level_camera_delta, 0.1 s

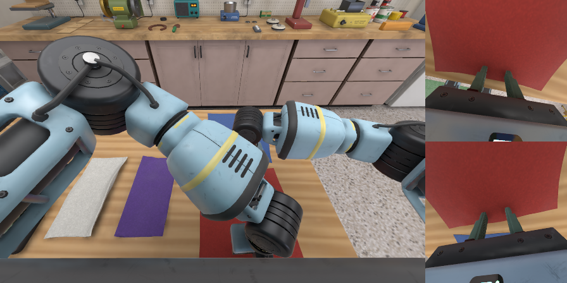R 86 475 284, 1 100 0, -100 1 -5, 39. L 95 478 73, 1 100 -1, 100 -1 6, 39. Base. Head 0 49. Camera 1356, 0 75 66, 100 0 0

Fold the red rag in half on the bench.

R500502499 L500501500
